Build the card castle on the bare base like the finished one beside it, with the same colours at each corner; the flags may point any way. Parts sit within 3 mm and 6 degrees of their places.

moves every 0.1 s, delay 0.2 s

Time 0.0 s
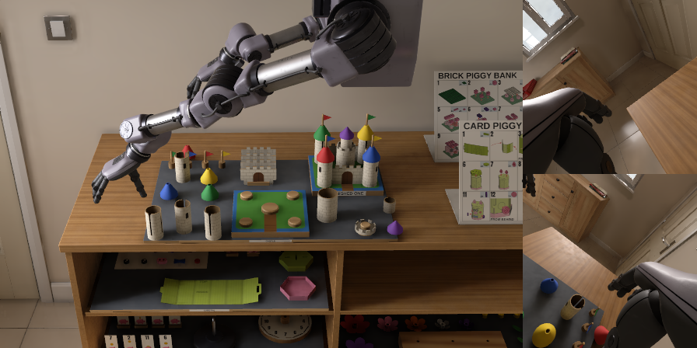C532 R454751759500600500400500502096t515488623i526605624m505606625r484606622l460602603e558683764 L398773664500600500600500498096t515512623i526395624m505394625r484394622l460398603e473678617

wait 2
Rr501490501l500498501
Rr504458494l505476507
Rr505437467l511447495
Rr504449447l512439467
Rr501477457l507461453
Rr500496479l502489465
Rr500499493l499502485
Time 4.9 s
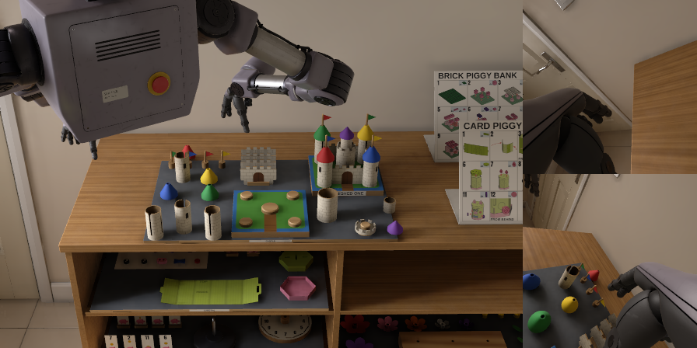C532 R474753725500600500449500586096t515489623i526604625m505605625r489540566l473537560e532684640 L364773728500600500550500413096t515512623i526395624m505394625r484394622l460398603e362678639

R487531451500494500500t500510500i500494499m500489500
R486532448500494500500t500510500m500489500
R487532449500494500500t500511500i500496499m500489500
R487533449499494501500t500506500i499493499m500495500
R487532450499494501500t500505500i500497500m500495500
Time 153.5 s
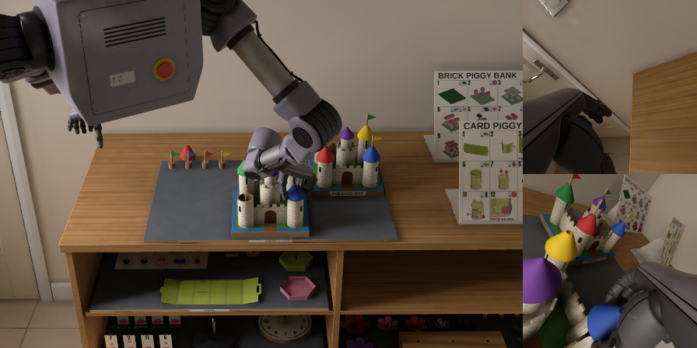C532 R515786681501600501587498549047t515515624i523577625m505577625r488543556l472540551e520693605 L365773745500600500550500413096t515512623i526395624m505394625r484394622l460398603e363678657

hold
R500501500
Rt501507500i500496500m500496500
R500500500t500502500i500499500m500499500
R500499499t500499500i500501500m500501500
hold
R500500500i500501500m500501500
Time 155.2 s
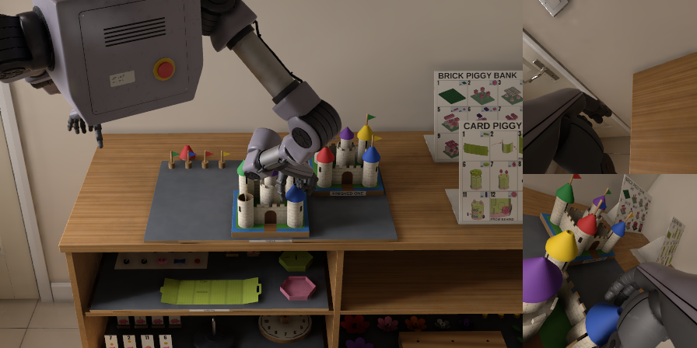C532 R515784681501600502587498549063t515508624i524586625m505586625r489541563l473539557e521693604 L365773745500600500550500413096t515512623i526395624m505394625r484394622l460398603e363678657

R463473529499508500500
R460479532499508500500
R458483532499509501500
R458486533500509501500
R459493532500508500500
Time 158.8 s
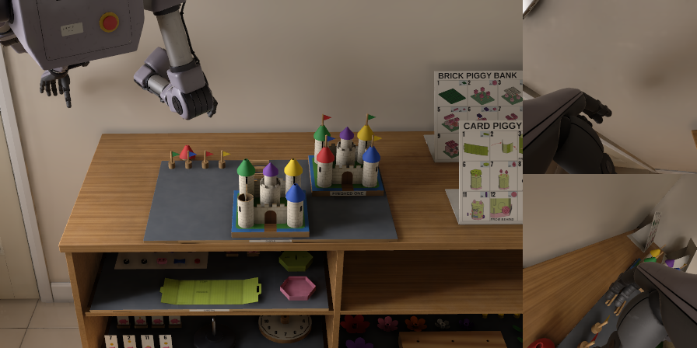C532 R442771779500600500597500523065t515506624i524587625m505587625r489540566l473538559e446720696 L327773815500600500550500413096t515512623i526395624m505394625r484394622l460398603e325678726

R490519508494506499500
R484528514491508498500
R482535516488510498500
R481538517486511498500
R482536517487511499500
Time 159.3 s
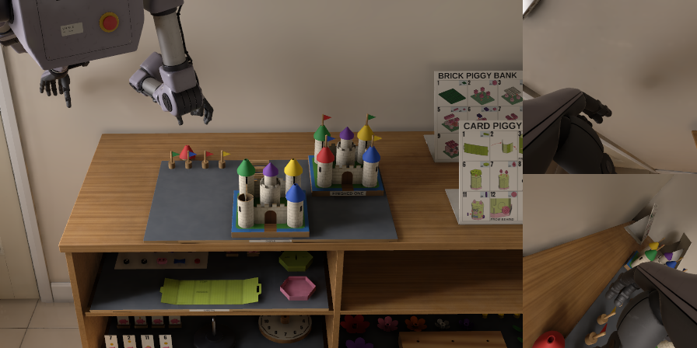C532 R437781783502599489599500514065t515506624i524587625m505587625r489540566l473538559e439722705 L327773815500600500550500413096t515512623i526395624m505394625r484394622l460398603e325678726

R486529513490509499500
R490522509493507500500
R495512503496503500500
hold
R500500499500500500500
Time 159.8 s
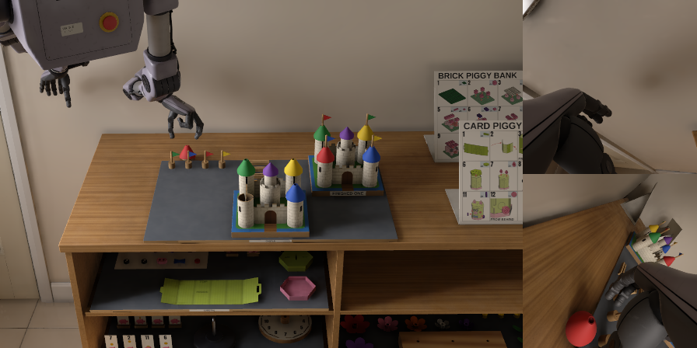C532 R429797789499595470600500497065t515506624i524587625m505587625r489540566l473538559e422719730 L327773815500600500550500413096t515512623i526395624m505394625r484394622l460398603e325678727

R500500500
hold
R501502500
R504510501
R506520501
R504527498
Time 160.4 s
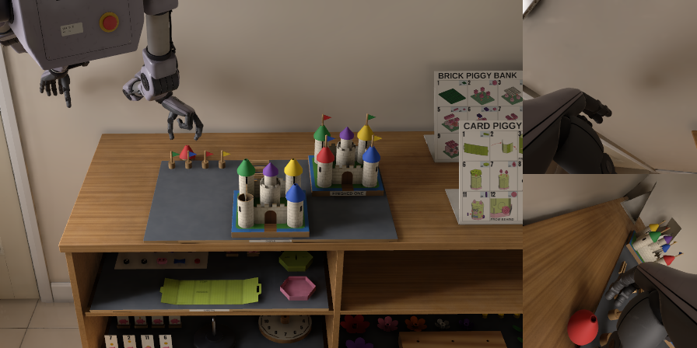C532 R429797789499595469600500497065t515506624i524587625m505587625r489540566l473538559e421719731 L327773815500600500550500413096t515512623i526395624m505394625r484394622l460398603e325678726

R502530494
R500526492
R500519494
R500510497
hold
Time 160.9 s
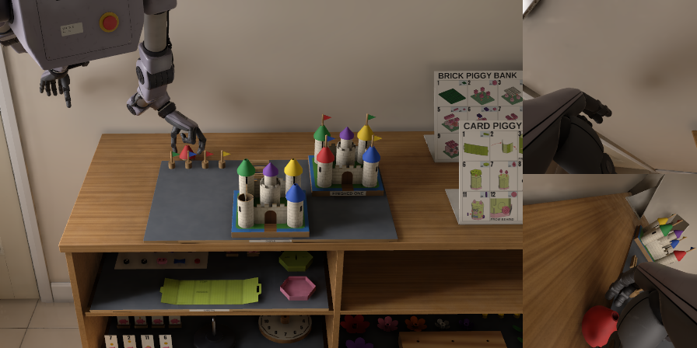C532 R431811787499595469600500497065t515506624i524587625m505587625r489540566l473538559e417716738 L327773815500600500550500413096t515512623i526395624m505394625r484394622l460398603e325678726

hold
Rt500503500i500497500m500498500
Rt500506500i499494500m500495500
Rm500491500
Rt500505500i499495500m500495500
Rt500504500i500495500m500495500
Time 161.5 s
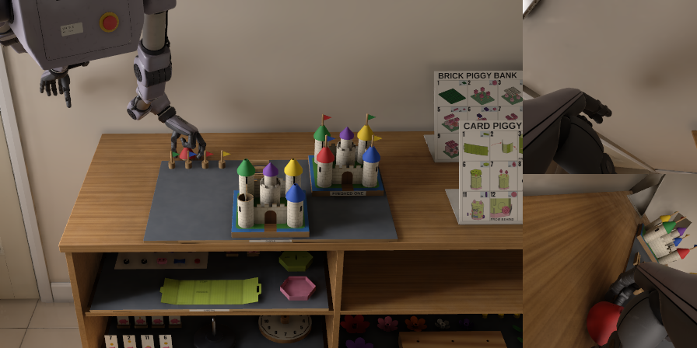C532 R431813786499595469600500497061t515509624i524584625m505585625r489540566l473538559e415715739 L327773815500600500550500413096t515512623i526395624m505394625r484394622l460398603e325678726

Rt500504500m500497500
Rt500501500i500499500m500499500
Rt500507500i500498500m500497499r500500499l500500499
Rt500512499i500495500m500495499r500500497l500500497
Rt501514498i500494499m500494498
R500498500t501515498i499492499m500492498r500500497
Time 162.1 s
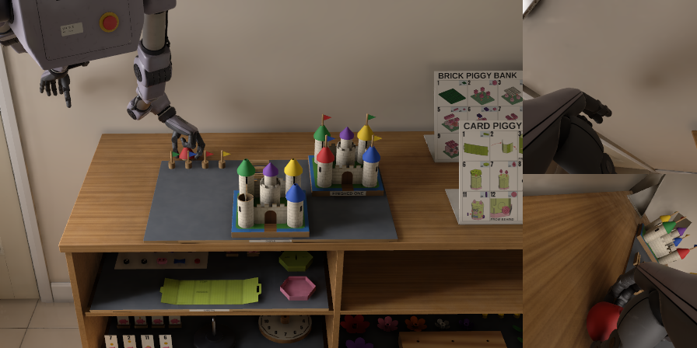C532 R431813786499595469600500497049t515514624i523578625m505578625r489540565l473538559e415715739 L327773815500600500550500413096t515512623i526395624m505394625r484394622l460398603e325678726

R501489500501500500500t501514498m500491498r500500497l500500498
R502478498502500500500t501513498l500500498
R505469493505500500500t501512498m500493499r500500497l500500498
R507464488508500500500t501510498i500494499m500494499r500501497l500501498
R511464481512500500500t501510499i500495500m500495499l500501498
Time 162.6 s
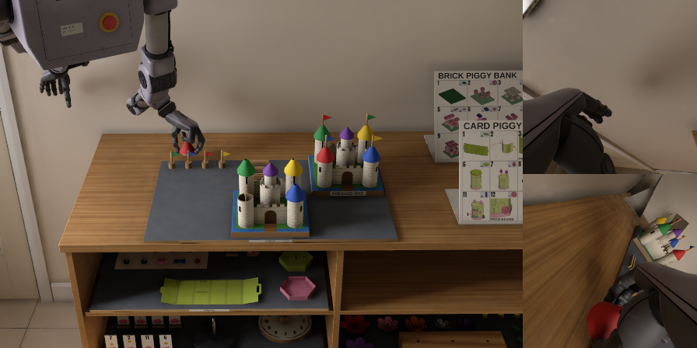C532 R431807786499596472600500497046t515516624i523577625m505577625r489540560l473538555e419718733 L327773815500600500550500413096t515512623i526395624m505394625r484394622l460398603e325678727

R514467477515500500500t501509499i500496500r500501498l500501498
R513473477514500500500r500501498l500501498
R511479482512501500500t501509499m500496499
R507487489508501500500t501508499r500502499l500501499
hold
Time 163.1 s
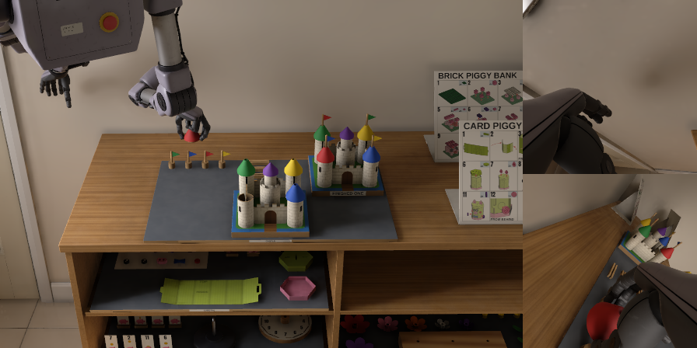C532 R437790777499600495600500497047t515515624i523577625m505577625r488541557l472539552e435722706 L327773815500600500550500413096t515512623i526395624m505394625r484394622l460398603e325678727

hold
hold
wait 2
R500501500t500509499
hold
hold
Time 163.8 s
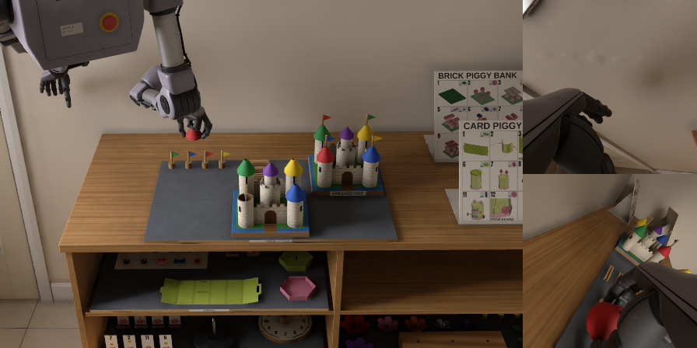C532 R439788775500600500600500496047t515515624i523577625m505577625r488543556l472540551e438722700 L327773815500600500550500413096t515512623i526395624m505394625r484394622l460398603e325678726

hold
B496501500
B487503500
B474505500
B462508500
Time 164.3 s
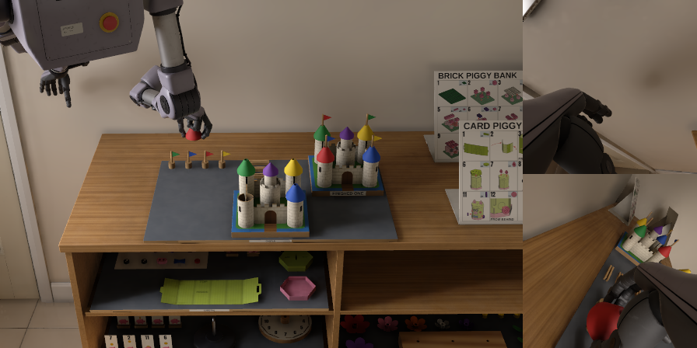C532 R439788774499600500600501496047t515515624i523577625m505577625r488543556l472540551e438722698 L327773814500600500550500413096t515512623i526395624m505394625r484394622l460398603e326678724

B452510500
B445512500
R500500499 B439513500
B438514500
B439514500
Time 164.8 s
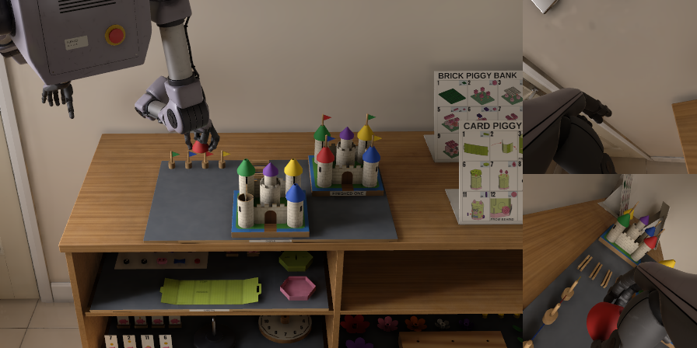C532 R446788751500600500600500496047t515515624i523577625m505577625r488543556l472540551e444722679 L335773791500600500550500413096t515512623i526395624m505394625r484394622l460398603e332678705

B444512500
B451510500
B458509500
Rt502509499 B470507500
B483504500
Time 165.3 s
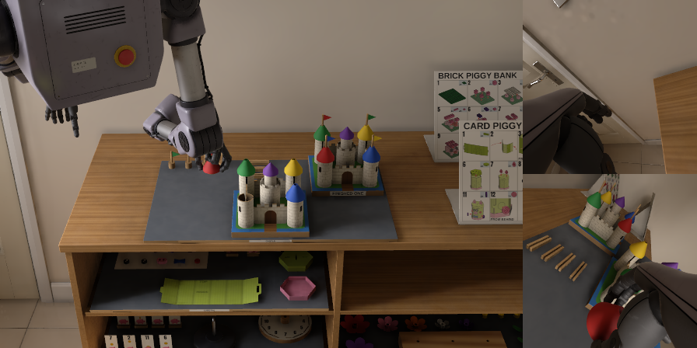C532 R456788720500600500600500496047t515515624i523577625m505577625r488543556l472540551e454722648 L344773761500600500550500413096t515512623i526395624m505394625r484394622l460398603e342678674

hold
hold
hold
hold
hold
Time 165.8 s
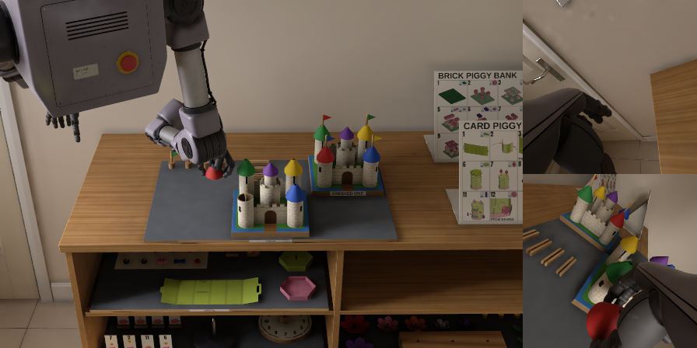C532 R457788715499600500600501496047t516515624i523577626m505577625r488543556l472540551e457722639 L346773755500600500550500413096t515512623i526395624m505394625r484394622l460398603e344678666

hold
R503492495500497500500
R508484489500492500500t500510499
R514484480500486500500
R519487473500481500500
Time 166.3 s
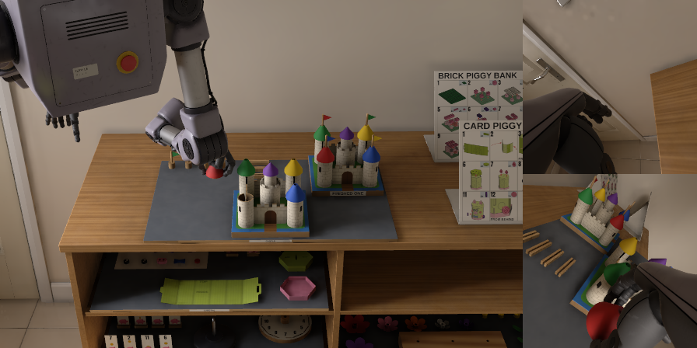C532 R458785713500600500600500500047t516515624i523577626m505577625r488543556l472540551e457721638 L346773755500600500550500413096t515512623i526395624m505394625r484394622l460398603e344678666

R522490468500478500500
R524492467500477500500
R524494466500476500500
R524497466501477500500
R522500467500478500500
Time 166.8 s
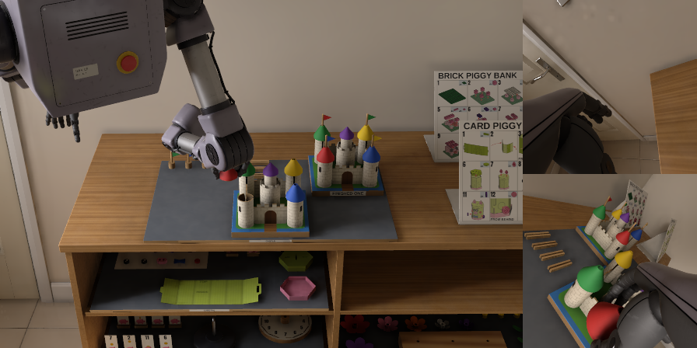C532 R469779697500600499593500537047t515515624i523577626m505577625r488543556l472540551e473713617 L346773755500600500550500413096t515512623i526395624m505394625r484394622l460398603e344678666

R521503469500479500500
R515509478500485501500
R510512486500490501500
R504509493
hold
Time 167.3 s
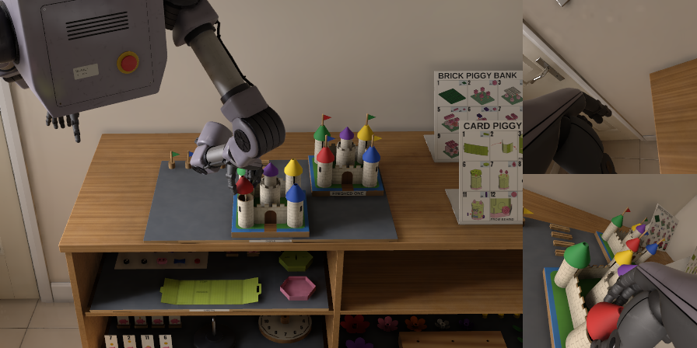C532 R479781682500600499574501567047t515515624i523577626m505577625r488543556l472540551e489694600 L346773755500600500550500413096t515512623i526395624m505394625r484394622l460398603e344678666

hold
hold
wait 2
R500500502
R500499502
Rt500509499m500496500
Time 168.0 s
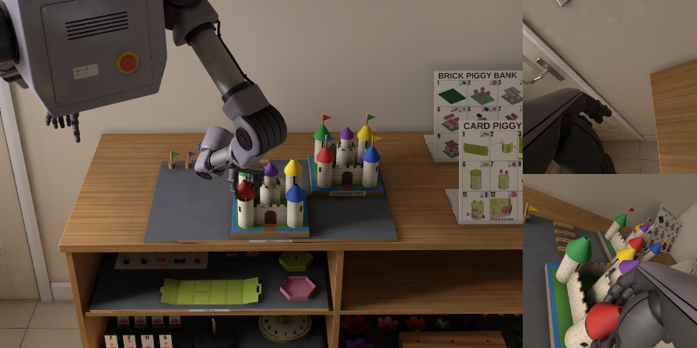C532 R480783681500600499572501569047t515515624i523577626m505577625r488543556l472540551e491693599 L346773755500600500550500413096t515512623i526395624m505394625r484394622l460398603e344678666

hold
hold
R500502500502500500500
R500504500502500501500t501508499
R500505499502500501500
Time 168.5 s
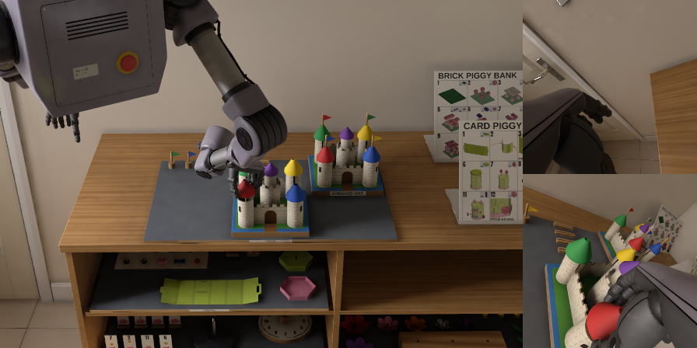C532 R480783681500600499572501569047t515515624i523577626m505578626r488543556l472540551e491693600 L346773755500600500550500413096t515512623i526395624m505394625r484394622l460398603e344678666

R501506499t501507499i500496499m500496499r500499501l500500501
R500507499501500501500
R499507500
R500504500
Rt501510500i500496500
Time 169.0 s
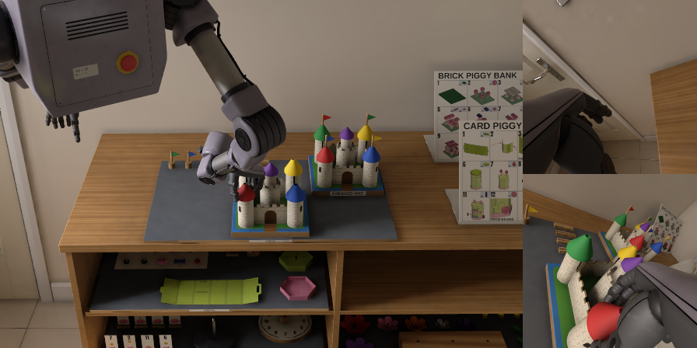C532 R480786681498600503572499569047t515515624i523577625m505577626r488542557l472540552e490694599 L346773755500600500550500413096t515512623i526395624m505394625r484394622l460398603e344678666

Rm500496499r500501499l500500499
Ri500495499
Rt500507499i500496499
R500500500t500502500i500499500m500499500r500499500
Rt500500499i500501500m500501500r500499501l500500501
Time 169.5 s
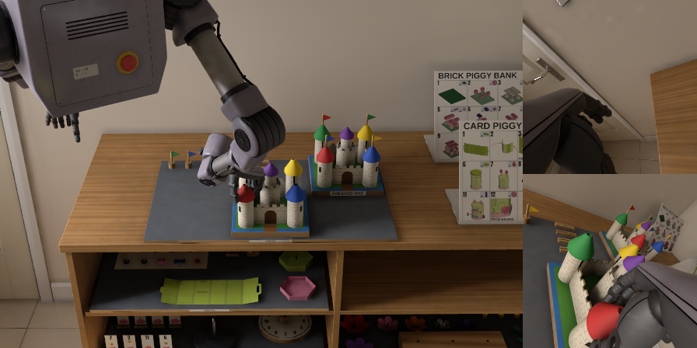C532 R480786681498600503572500569047t515515625i523577625m505577625r488543556l472540551e490694600 L346773755500600500550500413096t515512623i526395624m505394625r484394622l460398603e344678666

R500499500t500499500
Ri500501500m500501500
R500500500t500499500i500501500m500501500
Rt500497500i500503500m500503500
Rt500494500i501506500m500507500r500499503l500499502
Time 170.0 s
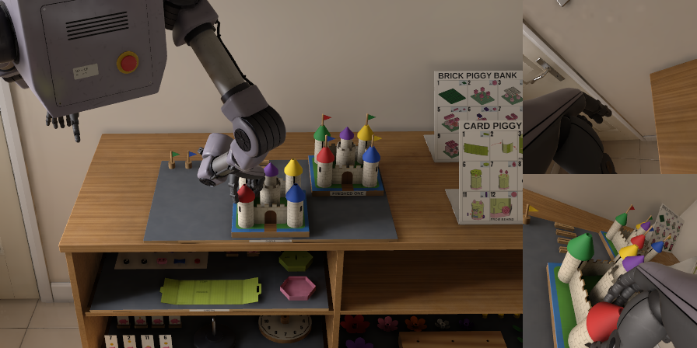C532 R480786681498600503572500569051t515513624i523579625m505579625r488542557l472540552e490694600 L346773755500600500550500413096t515512623i526395624m505394625r484394622l460398603e344678666

Rt500495500r500499505l500499504
Ri500504500m500504500r500499505l500499505
R500498500r500499505l500499504
R498488502500499500500r500499504l500499503
R496478507500498500500l500499502
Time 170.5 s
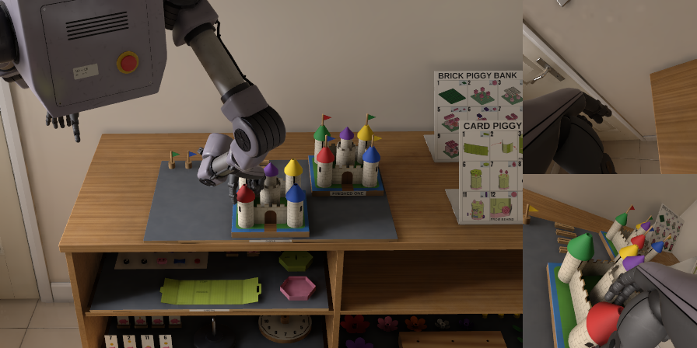C532 R480786681498600503572500569063t515508624i524585625m505586625r489541562l473539557e490694600 L346773755500600500550500413096t515512623i526395624m505394625r484394622l460398603e344678666

R487480522500494500500r500500502
R477488536499491499500
R470497545499489499500
R468504548500488500500
R469508548500487500500
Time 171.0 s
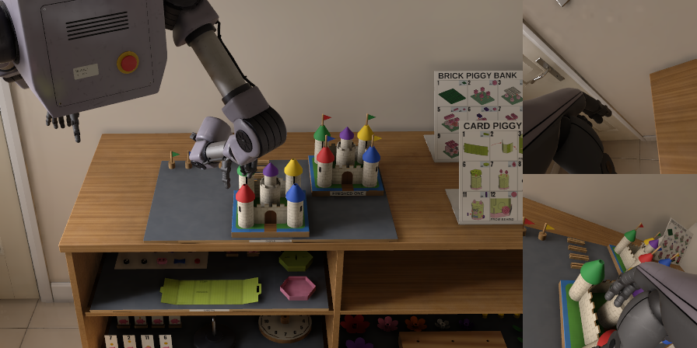C532 R473778692498600502565500576063t515507624i524585625m505586625r489540566l473538559e490696603 L346773755500600500550500413096t515512623i526395624m505394625r484394622l460398603e344678666

R470509547500488500500
R469509548500488500500
R468509548500487499500
R469509548500487499500
R470509547500488500500
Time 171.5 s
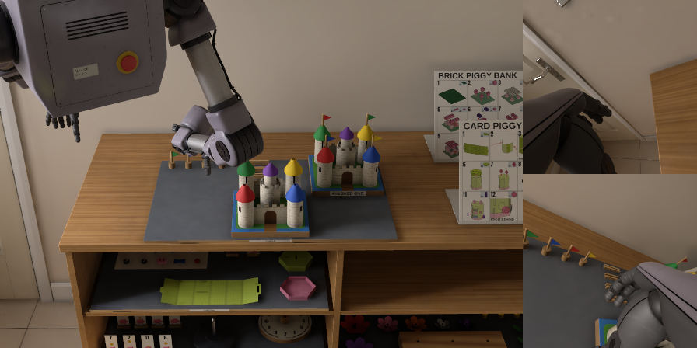C532 R456783719499600501545500589063t515507624i524585625m505586625r489540566l473538559e478712621 L346773755500600500550500413096t515512623i526395624m505394625r484394622l460398603e344678666

R469509547500488500500
R469509546500488500500
R470509547500488500500
R471508547500488500500
R471507545501488500500
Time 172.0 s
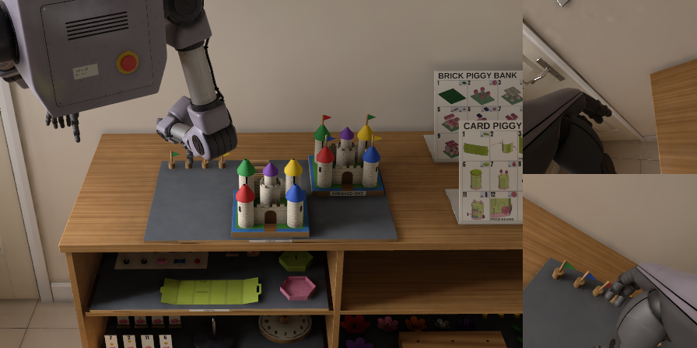C532 R440788745499600500523500597063t515507624i524585625m505586625r489540566l473538559e463721644 L346773755500600500550500413096t515512623i526395624m505394625r484394622l460398603e344678666

R472507542501489499500
R478506533500492499500
R484505524500494500500
R492503512
hold
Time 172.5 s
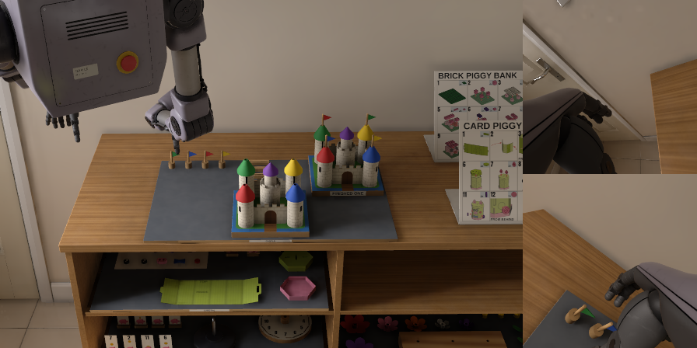C532 R426792767501600500504500600063t515507624i524586625m505586625r489540566l473538559e448720667 L346773755500600500550500413096t515512623i526395624m505394625r484394622l460398603e344678666

hold
R501500499
hold
hold
R501500500500499500500
hold
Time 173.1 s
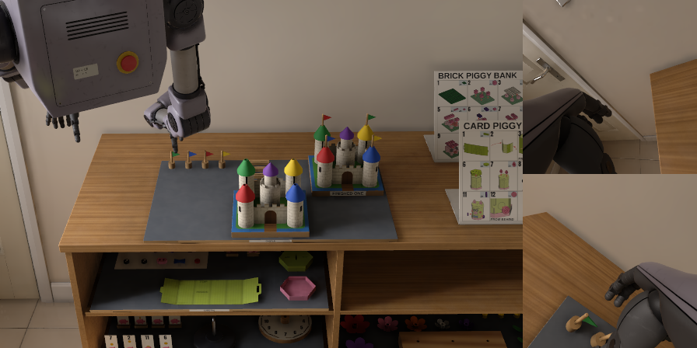C532 R425793769500600500502500600063t515507624i524586625m505586625r489540566l473538559e446719670 L346773755500600500550500413096t515512623i526395624m505394625r484394622l460398603e344678666

R500500499500500500500
hold
hold
hold
R498505503t500504500i500496500m500496500
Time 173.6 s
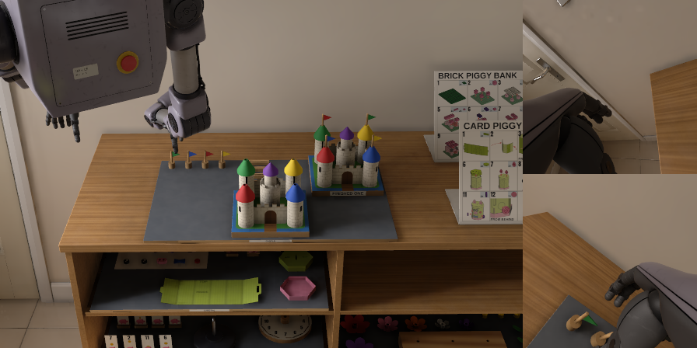C532 R425793768500600500502500600063t515507624i524586625m505586625r489540566l473538559e446719670 L346773755500600500550500413096t515512623i526395624m505394625r484394622l460398603e344678666

R495509504t500507500i499492500m500493500
R494510504t500510500i499490500m500490500
R495511503500499500500t500511500i499489500m500489500
R497512502t500511500i499489500m500489500
R499513501t500510500i499489500m500489500
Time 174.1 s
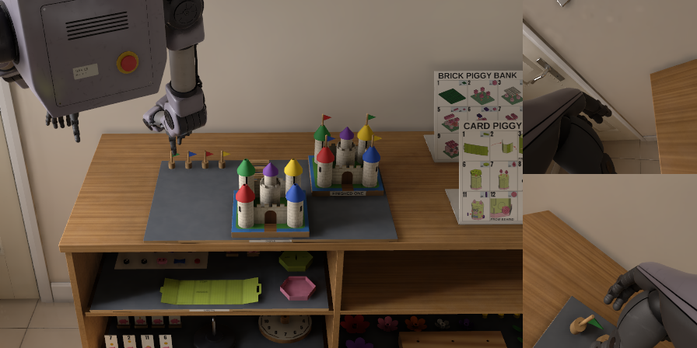C532 R423796770500600500502500600047t515515624i523577625m505578625r489540566l473538559e443718672 L346773755500600500550500413096t515512623i526395624m505394625r484394622l460398603e344678666

R500513500t500510500i499490500m500489500
R500511500t500509500i500495500m500494500
Rt500504500i500497500m500496500
R500502500
Rt500503499i500496500m500497499r500500499
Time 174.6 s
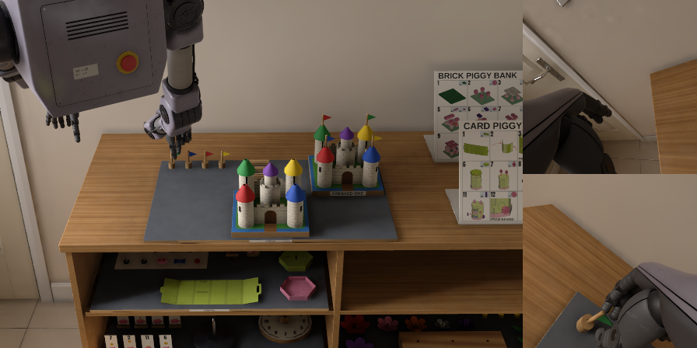C532 R423803771500600500501500600017t515530624i522563625m505563626r489540566l473538559e440717676 L346773755500600500550500413096t515512623i526395624m505394625r484394622l460398603e344678666

Rt500501500i500499500m500499500r500500501
Rt500503499i500499499m500499499r500499500
Rt500500501i500501500m500501500r500500501
Rt500502500i500496500m500497500
Rt500504500i500497500m500496500
Rt500505500i500495500m500495500
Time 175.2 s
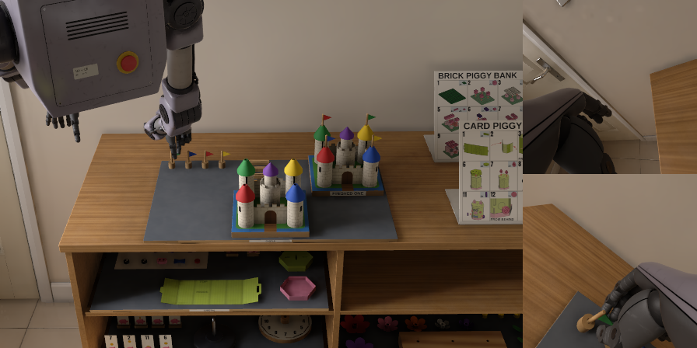C532 R423803770500600500501500600013t515532624i522561625m505561625r489540566l473538559e440717677 L346773755500600500550500413096t515512623i526395624m505394625r484394622l460398603e344678666

Rt500504500i500496500m500495500
Rt500504500i500496500m500495500
Rt500504500i500495500m500495500r500500499
Rt500504500i500496500
Rt500502499i500499499m500499499
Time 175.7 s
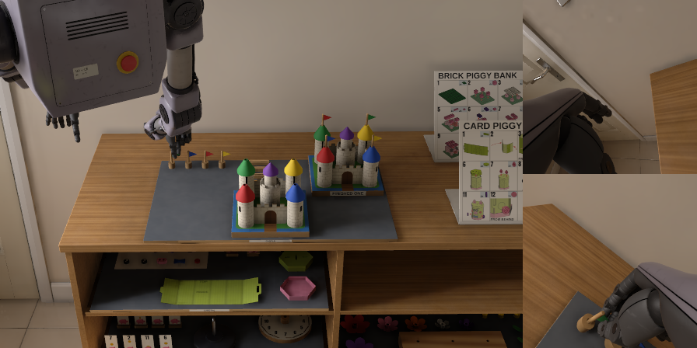C532 R423803770500600500501500600001t515538624i521554625m505553625r489540567l473538559e440717677 L346773755500600500550500413096t515512623i526395624m505394625r484394622l460398603e344678666

Rt501508497i500497498m500497498r500500498l500500499
Rt502514494i500494497m500494496r500500497l500500497
R500493500t502515494r500500497
R500480500i499492497m500493497r500500497
R507472493500502500500t501513495r500500497l500500498
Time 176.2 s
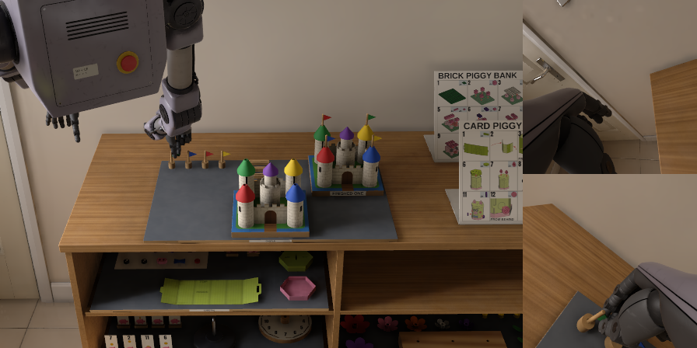C532 R423803770500600500501500600000t515541624i521553625m505552625r489540564l473538557e440717677 L346773755500600500550500413096t515512623i526395624m505394625r484394622l460398603e344678666

R518470483500505500500r500500497l500500498
R530480471500508500500r500500497l500500498
R539491462500510500500r500501497l500501498
R542501459500511500500
R541504461500511500500
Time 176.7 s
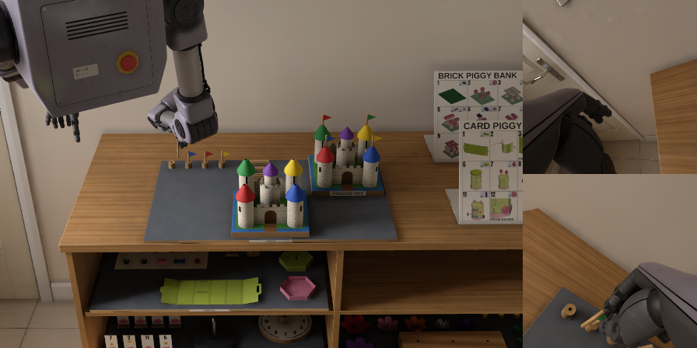C532 R432790761500600500510500600000t515541624i521553625m505551625r489540559l473538554e451720664 L346773755500600500549500413096t515512623i526395624m505394625r484394622l460398603e344678666

R535504466500509500500r500501498l500501498
R528504473499507500500
R517503483499505500500
R507501493
hold
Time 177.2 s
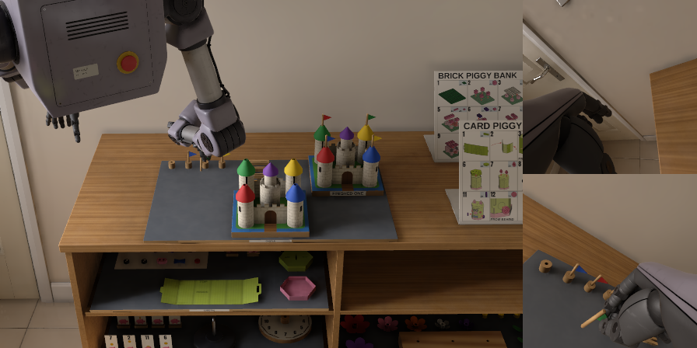C532 R450792743500600500526500597000t515541624i521553625m505551625r488542556l472539551e468720646 L346773755500600500550500413096t515512623i526395624m505394625r484394622l460398603e344678666

hold
hold
B499497500
B493487500
R502500501 B485474500
B478462500
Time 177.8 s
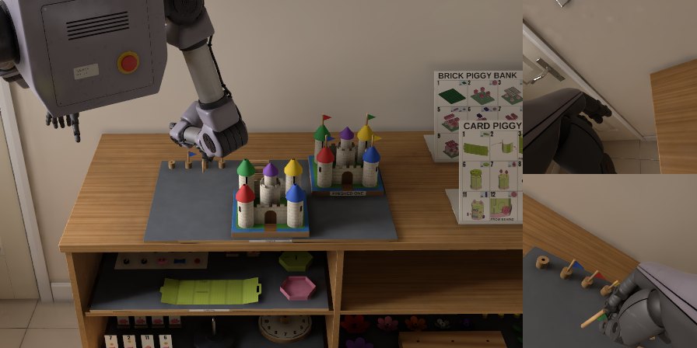C532 R452792742500600500527500596000t515541624i521553625m505551625r488542556l472539551e471719645 L347773755500600500550500413096t515512623i526395624m505394625r484394622l460398603e346678666

B474454499
B473451499
B473452500
B477459500
B483469500
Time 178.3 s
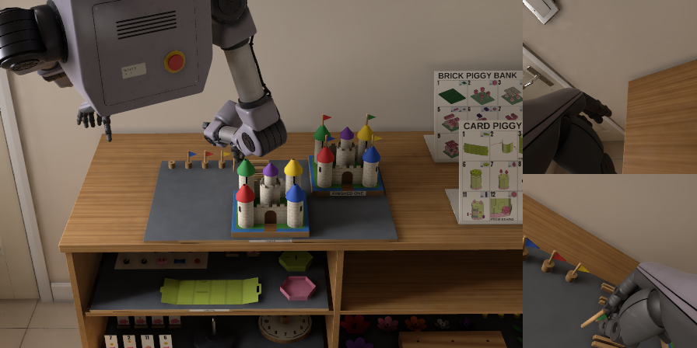C532 R478792743500600500527500596000t515541624i521553625m505551625r488542556l472539551e493719645 L373773755500600500549500413096t515512623i526395624m505394625r484394622l460398603e368678666

B490482500
hold
hold
hold
R500500500
